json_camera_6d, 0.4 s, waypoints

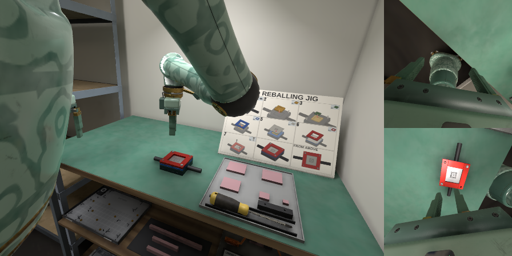R -68 7 656, -5 93 35, 1 35 -94, 30. L -420 17 583, -5 94 34, 99 1 12, 110. Base. Camera 1190, 5 -94 -35
{"right": {"position": [-0.068, 0.007, 0.656], "rotation": [0.999, 0.047, 0.027, 0.008, 0.352, -0.936], "gripper": 0.030}, "left": {"position": [-0.420, 0.017, 0.583], "rotation": [-0.107, -0.348, 0.931, 0.993, 0.010, 0.118], "gripper": 0.110}, "base": [0.000, 0.000, 0.000]}

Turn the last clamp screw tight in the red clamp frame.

{"right": {"position": [-0.068, 0.005, 0.653], "rotation": [0.998, 0.039, 0.052, 0.035, 0.346, -0.938], "gripper": 0.030}, "left": {"position": [-0.419, 0.017, 0.583], "rotation": [-0.107, -0.348, 0.931, 0.993, 0.010, 0.118], "gripper": 0.110}, "base": [0.000, 0.000, 0.000]}
